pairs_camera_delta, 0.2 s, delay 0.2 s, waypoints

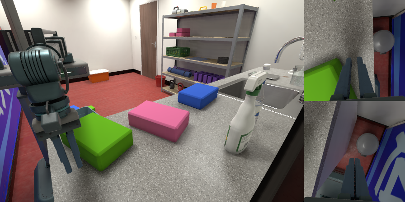R -354 187 300, 13 92 37, -64 36 -68, 1. L -194 158 359, 11 93 34, -79 29 -54, 12. Camera 378, -1 -91 -43

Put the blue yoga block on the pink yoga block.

R: position x=+51 y=-29 z=+42 rotation rx=-4.3 ry=-9.6 rz=-12.6 grip=-1 | L: position x=+87 y=-20 z=+23 rotation rx=-4.9 ry=+2.0 rz=-6.5 grip=-11
